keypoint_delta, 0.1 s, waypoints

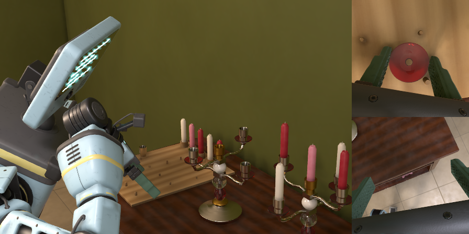R -93 574 1077, 54 82 20, 34 0 -94, 110. L -237 899 1787, 42 90 9, 18 1 -98, 54. Base. Camera 928, -2 37 93, 100 4 0

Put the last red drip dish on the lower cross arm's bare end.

R499500501502500499500500498 L500494500500499508505501489 B500500500
